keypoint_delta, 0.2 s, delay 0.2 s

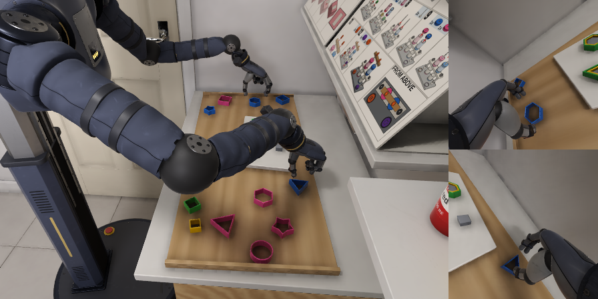R 223 588 652, 0 100 1, 93 -1 36, 37, tips 15 21 124, 23 73 125, 6 73 125, -10 40 66, -21 39 59. L 131 596 1141, 0 100 0, -100 0 -3, 67, tips 15 -6 124, 24 -88 125, 7 -87 125, -10 -40 66, -21 -39 60. Base. Camera 660, 0 62 79, 100 0 0

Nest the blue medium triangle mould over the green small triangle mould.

R501508496496500497505501498t500500500i500500500m500500500l501500500 L500500500495500500504500501t500500500i500500500m500500500r500500500l500500499 B500500500
